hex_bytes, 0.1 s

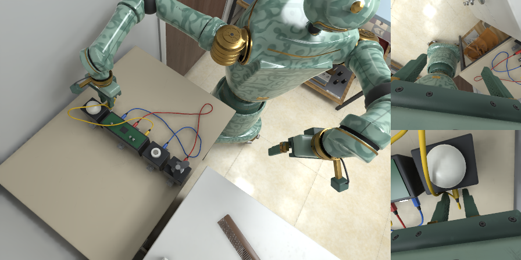R -251 724 389, -11 99 -13, -82 -2 57, 26. L 331 533 157, -2 99 14, -100 -2 3, 110. Base. Camera 775, 10 92 37, 99 -11 0

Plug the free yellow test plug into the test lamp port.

7F18037A6800800800C26800800800800800800000800800800
